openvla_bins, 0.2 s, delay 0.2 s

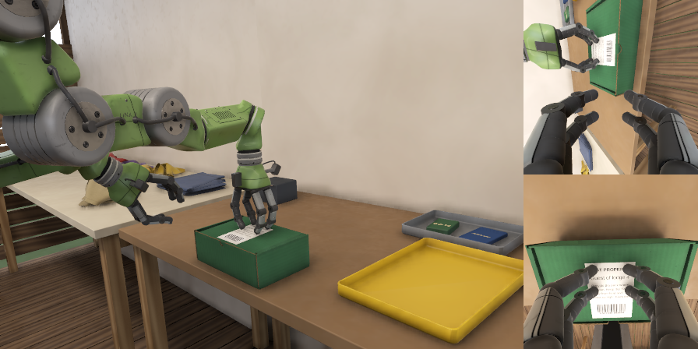R -17 120 1001, 7 98 19, 65 10 -75, 35, tips 18 -26 146, 18 26 146, -18 29 147, -18 -27 147. L -212 75 940, 62 49 61, -43 87 -25, 36, tips 19 26 147, 18 -26 147, -18 -26 147, -18 26 146. Base. Camera 406, -7 -98 -20

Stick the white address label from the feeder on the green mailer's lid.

108 126 111 128 128 128 72 128 128 128 128 128 128 128 128 128 128 128 128 128 128 128 128 128 128 73 128 128 128 128 128 128 128 128 128 128 128 128 128 128 128
